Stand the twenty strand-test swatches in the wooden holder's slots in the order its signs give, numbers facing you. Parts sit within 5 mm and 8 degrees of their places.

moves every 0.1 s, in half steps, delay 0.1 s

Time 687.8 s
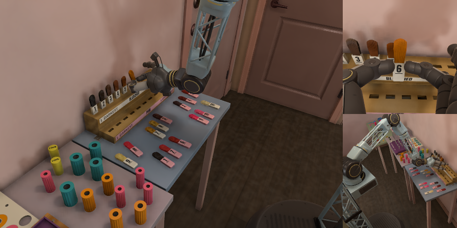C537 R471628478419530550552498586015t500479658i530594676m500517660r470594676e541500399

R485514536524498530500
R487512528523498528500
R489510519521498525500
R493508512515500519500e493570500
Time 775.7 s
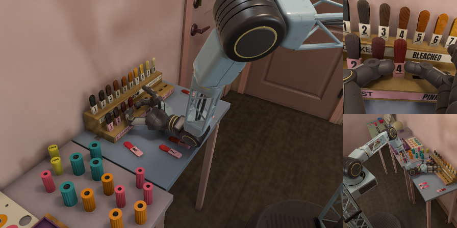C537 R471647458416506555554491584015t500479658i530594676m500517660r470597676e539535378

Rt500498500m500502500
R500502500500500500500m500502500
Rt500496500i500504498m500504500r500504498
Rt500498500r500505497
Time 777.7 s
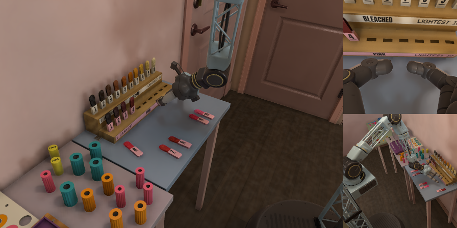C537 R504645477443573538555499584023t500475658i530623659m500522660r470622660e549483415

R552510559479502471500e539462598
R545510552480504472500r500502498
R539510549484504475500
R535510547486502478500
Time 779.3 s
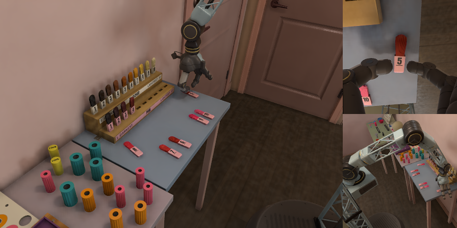C537 R530654510507600499561497579023t500475658i530622659m500522660r470623659e583488483

R500500500
hold
R500500500
R500506500
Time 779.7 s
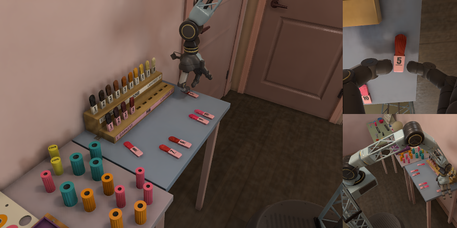C537 R530654510508600498561497579023t500475658i530622659m500522660r470623659e583488483

R500516500
R500524500
R500526500
R500522500
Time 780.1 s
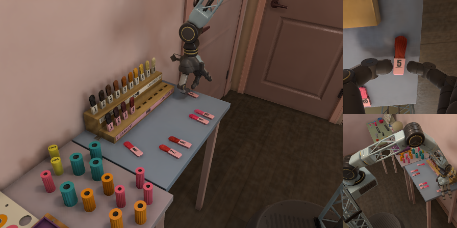C537 R530658510508600498561497579023t500475658i530622659m500522660r470623659e581492483

R500516500
R500508500
hold
hold
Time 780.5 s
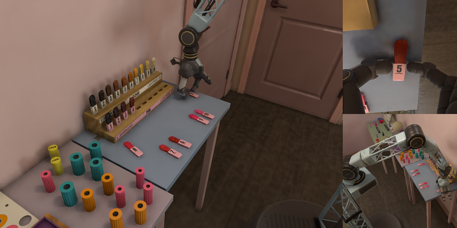C537 R530661510508600498561497579023t500475658i530622659m500522660r470623659e581494484

R500500500502500499500t500502500i500502498m500498500r500502498
Rt500505500m500495500
R499500498503500498500m500495500
R499498498t500504500i500503497m500495500
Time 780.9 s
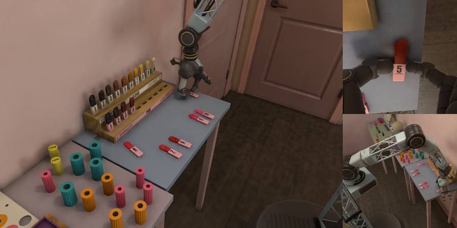C537 R530661510509600499561495579017t500478658i530621660m500519661r470622659e580494482

R499498498503500498500t500499500m500498499
R501498502503500498500t500501499i500501499m500495497r500501499
R500498500503500498500t500501498i500499501r500498502
R499496498503500498500t500503498i500497502m500495498r500496503
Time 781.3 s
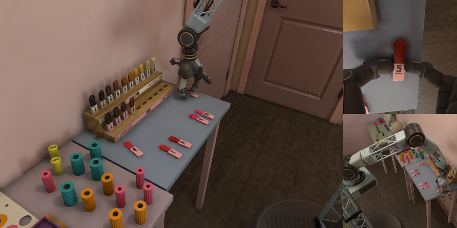C537 R530661510510599502561492579015t500478658i530620661m500517660r470621661e578493480

R499496498i500496503r500495504
R500494500503500501500t500504499i500495504m500494498r500495504
R502490499505498508500t500505498i500492506m500493497r500497502
R500486493508496516500i500492506m500492497r500497502
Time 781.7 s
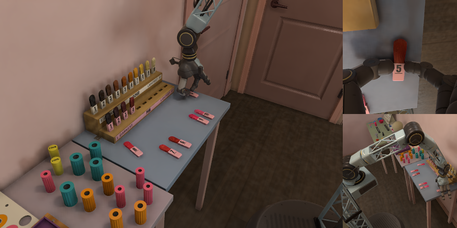C537 R530659510508600504561491579015t500479658i530614666m500517660r470613667e577491478

R495482484512496523500m500492496r500497502
R486478478516496528500i500496503r500499501
R478474469517494530500
R471470462517494530500t500506497i500499500r500501499
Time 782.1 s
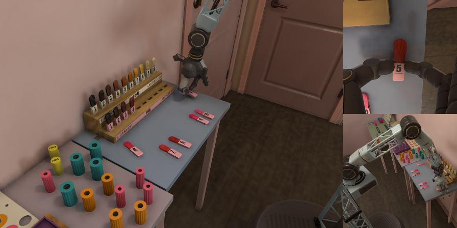C537 R527655505489598515559495580015t500479658i530608670m500517660r470608670e574481469

R466468458517494530500
R463470457517496527500
R457472456517496527500r500496502e448488398
R451472453518496529500
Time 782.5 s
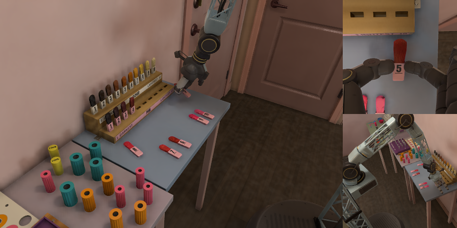C537 R518648496468591525557497582015t500479658i530602674m500517660r470607671e563475448

R449472454519496530500r500495503
R444474453519494530500r500495503
R442478454521494529500
R443484456522496531500
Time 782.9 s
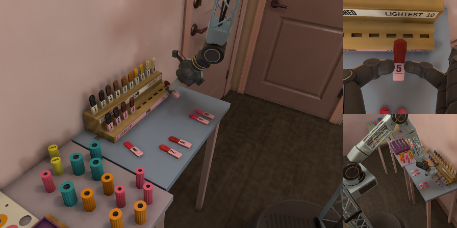C537 R506642487448578535554498584015t500479658i530602674m500517660r470601674e554478428

R442490454521496532500e455552412
R442494454521496532500e459560417
R443498456522496531500e462568422
R441504452522498531500e465576427
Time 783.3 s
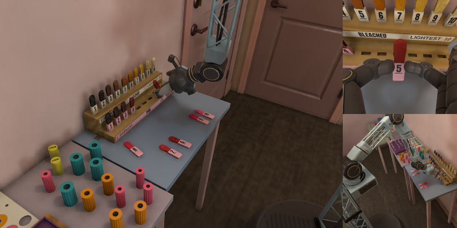C537 R493639478432558544552497585015t500479658i530602674m500517660r470600674e546489410

R442508454521498532500e468582435
R445510459521498532500e472586442
R452510466522498531500e476590451
R461512473522496531500e480596461
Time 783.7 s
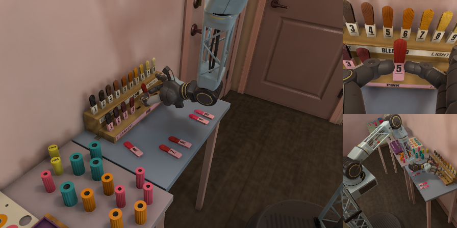C537 R481640470420534550552495586015t500479658i530602674m500517660r470600674e540506398

R471514481519496530500
R479514490518498529500
R487512494515500524500
R493510497510500515500
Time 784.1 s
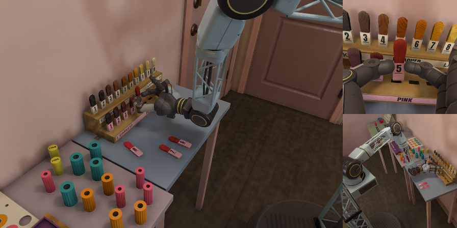C537 R476641467415511552551493586015t500479658i530602674m500517660r470600674e538523394

R498506501505500508500
hold
R500502500
hold
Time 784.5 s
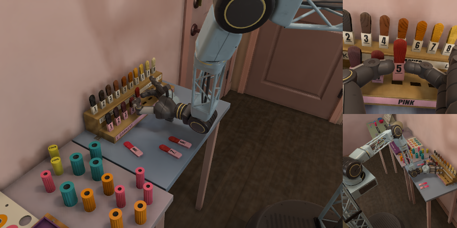C537 R476642467415507552551493585015t500479658i530602674m500517660r470600674e537527394

hold
R498506501501502502500
R497514499501504502500
R499518498
